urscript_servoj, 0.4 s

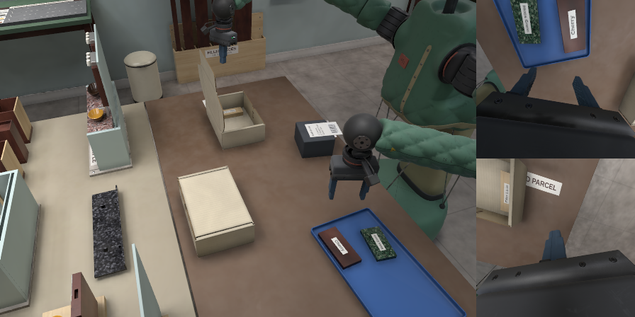R joints 120 46 -116 94 110 -78 11, 847 -281 162, 8 8 -99, 51 -86 -3, 0. L joints 103 73 -94 105 96 -97 104, 708 522 119, 1 0 -100, 95 -31 1, 72. Torso joints 453. Base. Camera 1163 1108 845, -19 -73 -65, -96 28 -2
servoj([2.0911, 0.8001, -2.0328, 1.6327, 1.9197, -1.3584, 0.1938]) # right
rq_move(255) # right
servoj([1.8008, 1.2766, -1.6357, 1.8263, 1.6671, -1.6924, 1.8137]) # left
rq_move(89) # left
set_torso([0.453])
set_base([0.000, 0.000, 0.0000])

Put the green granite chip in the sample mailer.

servoj([2.0900, 0.7992, -2.0327, 1.6297, 1.9203, -1.3587, 0.1918]) # right
servoj([1.7463, 1.4425, -1.6326, 1.8389, 1.6231, -1.6668, 1.8881]) # left
set_base([0.000, 0.000, -0.0003])
